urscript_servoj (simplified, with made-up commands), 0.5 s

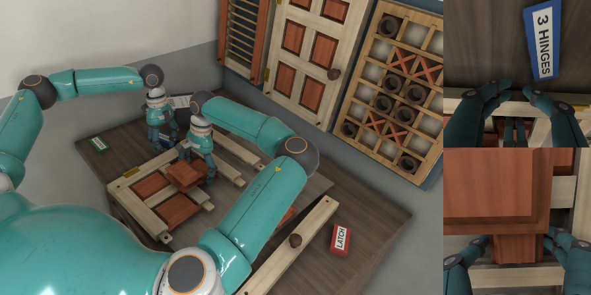R joints 128 51 -86 94 109 -85 2, 502 -51 28, -6 4 -100, 38 92 1, 85, tips 0 -53 145, 12 49 146, -12 49 146. L joints 121 55 -79 83 -69 84 33, 558 81 36, -8 -20 -98, 93 -38 0, 18, tips 0 18 146, 12 -17 147, -12 -17 147. Torso joints 370. Base. Camera -165 -346 742, 72 24 -65, 36 -93 6
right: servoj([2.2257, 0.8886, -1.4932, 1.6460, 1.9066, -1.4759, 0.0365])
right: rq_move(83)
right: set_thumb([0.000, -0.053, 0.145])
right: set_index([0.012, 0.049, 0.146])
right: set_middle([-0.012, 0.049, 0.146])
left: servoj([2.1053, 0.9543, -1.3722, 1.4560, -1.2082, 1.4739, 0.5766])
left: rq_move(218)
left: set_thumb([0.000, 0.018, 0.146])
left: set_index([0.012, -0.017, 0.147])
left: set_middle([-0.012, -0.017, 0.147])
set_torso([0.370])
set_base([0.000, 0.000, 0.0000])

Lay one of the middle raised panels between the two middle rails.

right: servoj([2.2244, 0.8751, -1.4921, 1.6331, 1.9023, -1.4735, 0.0373])
right: rq_move(79)
right: set_thumb([0.000, -0.055, 0.145])
right: set_index([0.012, 0.051, 0.146])
right: set_middle([-0.012, 0.051, 0.146])
left: set_thumb([0.000, 0.018, 0.145])
left: set_index([0.012, -0.018, 0.147])
left: set_middle([-0.012, -0.017, 0.146])
set_base([0.000, 0.000, 0.0001])
